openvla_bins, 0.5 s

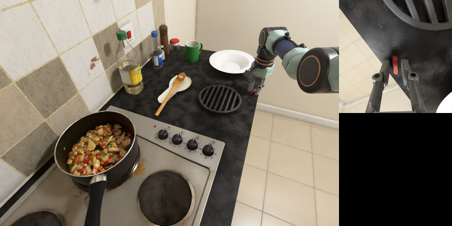R 378 -105 803, 6 69 72, -60 -55 58, 24. Base. Camera 537, -6 -69 -72

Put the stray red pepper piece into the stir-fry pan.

128 128 128 128 127 128 22 128 128 128
